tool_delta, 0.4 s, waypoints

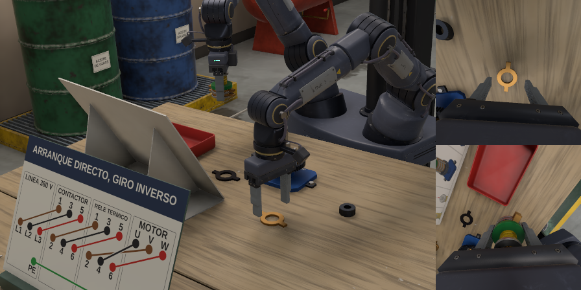R -24 596 1683, 0 100 0, 13 0 99, 57. L 76 715 1268, 0 100 0, -78 0 -63, 73. Base. Camera 759, -2 41 91, 100 6 0

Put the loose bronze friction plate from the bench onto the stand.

R500500498500500500488 L500499505500500500500 B500500500
